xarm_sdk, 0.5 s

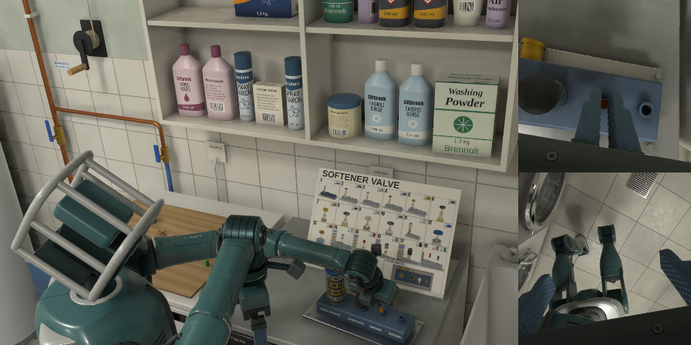R 311 -165 345, 0 0 -100, 0 -100 0, 110. L 675 130 87, 38 33 -86, 66 -75 0, 9. Base. Camera 212 -1007 1092, 14 88 -45, 98 -20 -9
right.set_servo_cartesian([311.4, -164.9, 345.3, -179.9, 0.0, 0.0])
right.set_gripper_position(850)
left.set_servo_cartesian([674.9, 130.0, 86.6, -179.8, -30.1, 41.2])
left.set_gripper_position(71)
base.move(0.0, 0.0, 0.0)

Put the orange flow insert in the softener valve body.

right.set_servo_cartesian([311.4, -165.0, 345.3, -179.9, 0.0, 0.0])
left.set_servo_cartesian([675.0, 130.6, 78.6, -179.9, -30.1, 41.2])
left.set_gripper_position(49)
base.move(-0.1, 0.1, 0.0)
